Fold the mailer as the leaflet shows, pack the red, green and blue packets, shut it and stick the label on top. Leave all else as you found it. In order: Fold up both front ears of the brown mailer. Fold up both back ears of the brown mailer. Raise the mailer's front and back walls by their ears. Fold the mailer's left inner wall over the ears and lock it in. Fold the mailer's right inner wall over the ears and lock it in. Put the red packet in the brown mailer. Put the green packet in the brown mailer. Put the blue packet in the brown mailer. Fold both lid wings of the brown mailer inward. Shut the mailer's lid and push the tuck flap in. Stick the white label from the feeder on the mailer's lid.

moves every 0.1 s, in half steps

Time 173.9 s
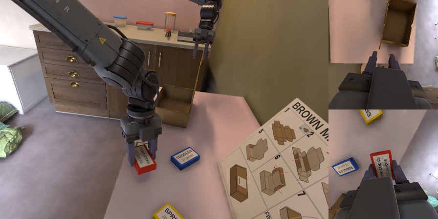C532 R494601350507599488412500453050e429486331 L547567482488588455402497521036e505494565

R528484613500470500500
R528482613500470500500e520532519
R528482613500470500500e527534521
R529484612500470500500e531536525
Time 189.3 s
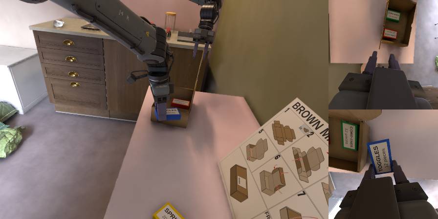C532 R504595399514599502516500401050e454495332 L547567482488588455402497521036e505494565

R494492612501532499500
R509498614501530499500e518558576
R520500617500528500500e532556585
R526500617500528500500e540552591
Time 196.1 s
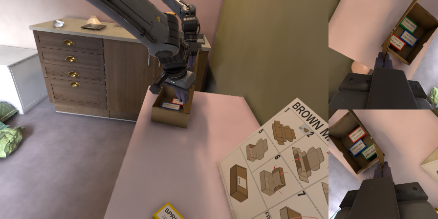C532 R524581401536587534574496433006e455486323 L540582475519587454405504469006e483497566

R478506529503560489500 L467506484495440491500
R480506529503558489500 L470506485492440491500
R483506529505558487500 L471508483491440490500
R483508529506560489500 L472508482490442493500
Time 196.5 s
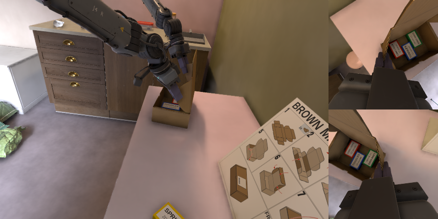C532 R519583407554582516537493407006e442495335 L533583472544582464429507430006e462499559

R486508529506560489500 L475508479490442493500
R489508529506560489500 L478508479489440491500
R492508529508558488500e473548612 L481508477488442492500
R493508528508554485500 L483510478486446491500
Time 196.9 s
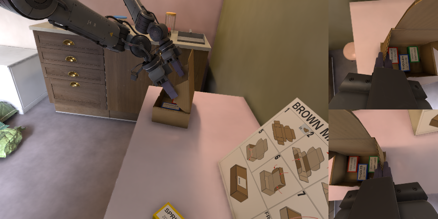C532 R517584412564577493492498400006e433506357 L529584467561577480466502406006e446503540

R491514522504538478500 L484516485487460482500
R487522515499522469500 L482522492488478473500
R483528511495508462500 L480530499490492463500
R481532506491498457500 L481534503493502457500
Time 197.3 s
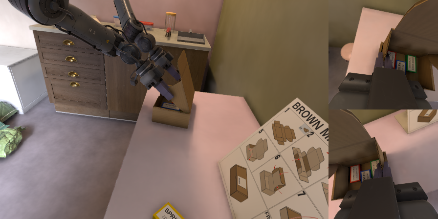C532 R514588416577560480473502404006e430510373 L525588465579560486485498401006e441504529

R484534501488494457500 L483536505495506456500
R487532501488494460500e511512583 L486534505495506459500
R491520502493496474500e506506565 L491520502497504473500
L496508501
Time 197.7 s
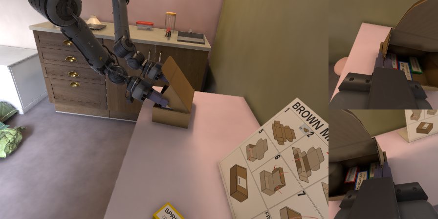C532 R511595416592534479478501403006e432512388 L522595467592534481480499402006e444508521

hold
hold
R499500501500500500514
hold
hold
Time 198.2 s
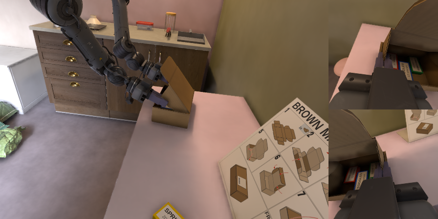C532 R511595416592534479478501403006e432512388 L522595467592534481480499402006e444508521

hold
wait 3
R501500499
R497498500
R469488507e469488504
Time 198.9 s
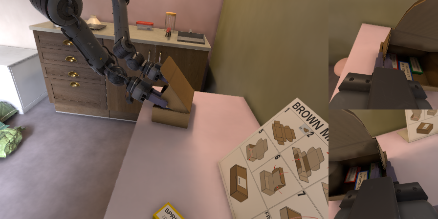C532 R511595416592534479478501403020e432512388 L522595467592534481480499402006e444508520

R436474513499498501540e442474502
R439464502493486510540e443470449
R470454485486472518540
R496448469480460526540
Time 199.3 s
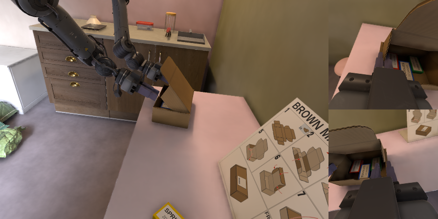C532 R500587416591540487488495401020e421506377 L522595467592534481480499402006e444507520

R506446468477454532540
R510444469476450533538
R513442469477450532500
R514442471477450532500
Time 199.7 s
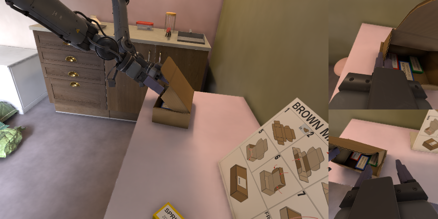C532 R502575409578562509527479406072e425494343 L522595467592535481480499402006e444507520

R515446478479448533500
R519454491483448532500
R524462502486446529500
R528472515490452525500e580462445
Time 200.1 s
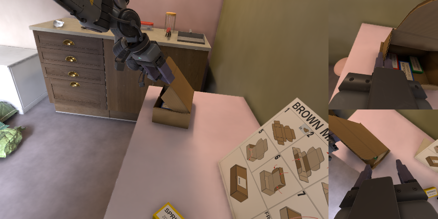C532 R505565407557579524563478425072e439480323 L522595466592535481480499402006e444507520

R526482522495458521500e579480465
R524488527496462520500
R526490528499464520500
R528492531499462520500
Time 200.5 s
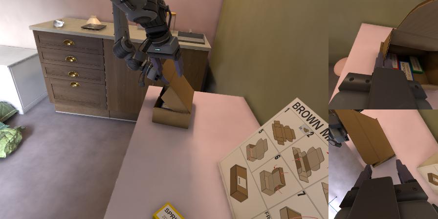C532 R511561412532588536588488454072e455479318 L522595466592534481480499402006e444508520

R528492534499462520500
R529494555498468518500
R532496582498476515500
R531498610501486510500
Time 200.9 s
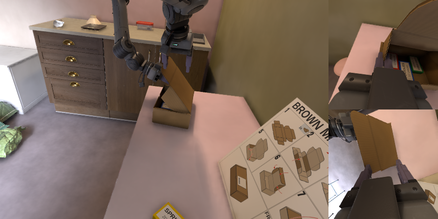C532 R516560420513591539597497475072e475491328 L522595466592534481480499402006e444508520

R525502621
R508512607
R495520580
R477532546e500520533
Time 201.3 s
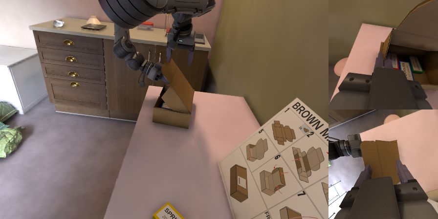C532 R520561443509591540598500479072e485503347 L522595467592534481480499402006e444508520

R468542521500500500500
R474552507499500496500
R487560504498500489500
R507560499497500479500
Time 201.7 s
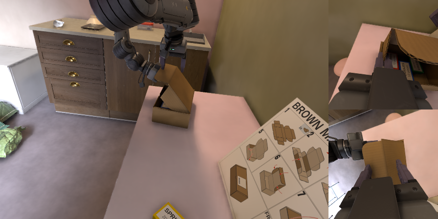C532 R515572448512591539598496480072e481504347 L522595467592534481480499402006e444508520

R526556493496502471468
R532542490495502474500
R527526491497500479460
R521514494495500474460
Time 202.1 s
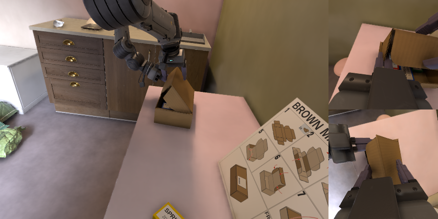C532 R519581447527589536596479480072e479504346 L522595466592534481480499402006e444508520

R516506494493502469460
R512500495494502476466
L496500501499502499512
hold
